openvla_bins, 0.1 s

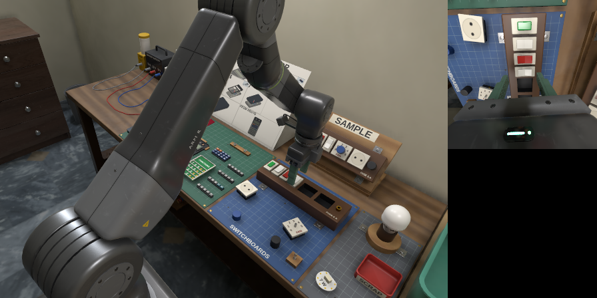R 215 74 879, -4 78 63, 67 -45 60, 60. Base. Camera 679, 4 -78 -63

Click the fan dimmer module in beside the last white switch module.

125 139 117 129 104 108 145 128 128 128
